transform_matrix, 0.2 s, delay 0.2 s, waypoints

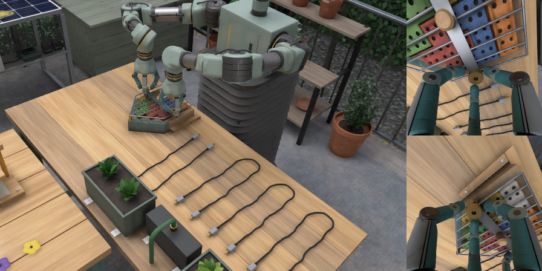R 428 -218 95, 0 0 -100, -34 94 0, 38, tips 0 -27 147, 24 14 146, -22 13 147. L 429 -33 96, 0 0 -100, -99 -12 0, 37, tips 0 26 146, 22 -13 146, -23 -13 147. Base. Camera 1223 887 1053, -55 -51 -67, -73 68 8
right matrix: -0.942 -0.335 0.002 0.428 -0.335 0.942 -0.002 -0.218 -0.001 -0.002 -1.000 0.095; gripper: 0.038; thumb: 0.000 -0.027 0.147; index: 0.024 0.014 0.146; middle: -0.022 0.013 0.147
left matrix: 0.122 -0.992 0.002 0.429 -0.992 -0.122 0.005 -0.033 -0.004 -0.002 -1.000 0.096; gripper: 0.037; thumb: 0.000 0.026 0.146; index: 0.022 -0.013 0.146; middle: -0.023 -0.013 0.147
base: 0.000 0.000 0.000

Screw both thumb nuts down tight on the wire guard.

right matrix: -0.942 -0.336 0.002 0.408 -0.336 0.942 -0.001 -0.254 -0.002 -0.002 -1.000 0.165; thumb: 0.000 -0.028 0.147; index: 0.023 0.014 0.146; middle: -0.023 0.013 0.146
left matrix: 0.123 -0.992 0.002 0.420 -0.992 -0.123 0.004 0.016 -0.004 -0.002 -1.000 0.166; index: 0.023 -0.013 0.147
base: 0.001 0.000 0.000
